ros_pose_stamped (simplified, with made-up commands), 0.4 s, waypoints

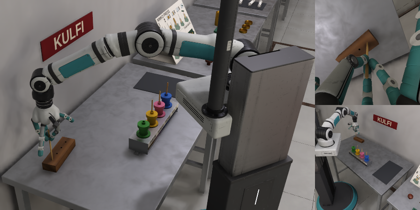R 303 685 153, 0 0 -100, 71 70 0, 3, tips 0 -8 148, 113 -36 129, 6 7 149, -7 9 148, -113 -37 129. Base. Camera -965 883 1123, 74 -39 -55, -44 -90 4
pose: {position: {x: 0.3029, y: 0.6846, z: 0.1529}, orientation: {x: -0.386, y: -0.922, z: 0.001, w: 0.000}}
gripper: {position: 0.0033}
thumb: {thumb_x: 0.0000, thumb_y: -0.0084, thumb_z: 0.1476}
index: {index_x: 0.1129, index_y: -0.0364, index_z: 0.1289}
middle: {middle_x: 0.0057, middle_y: 0.0071, middle_z: 0.1491}
ring: {ring_x: -0.0069, ring_y: 0.0091, ring_z: 0.1478}
little: {little_x: -0.1125, little_y: -0.0365, little_z: 0.1290}
base: {forward: 0.0000, left: 0.0000, turn_left: 0.000}

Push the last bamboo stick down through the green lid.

pose: {position: {x: 0.3037, y: 0.6850, z: 0.1797}, orientation: {x: -0.386, y: -0.922, z: 0.001, w: 0.000}}
gripper: {position: 0.0000}
thumb: {thumb_x: 0.0000, thumb_y: -0.0042, thumb_z: 0.1444}
index: {index_x: 0.1050, index_y: -0.0340, index_z: 0.1358}
middle: {middle_x: 0.0033, middle_y: 0.0046, middle_z: 0.1444}
ring: {ring_x: -0.0048, ring_y: 0.0060, ring_z: 0.1449}
little: {little_x: -0.1055, little_y: -0.0343, little_z: 0.1353}
base: {forward: 0.0000, left: -0.0001, turn_left: 0.000}
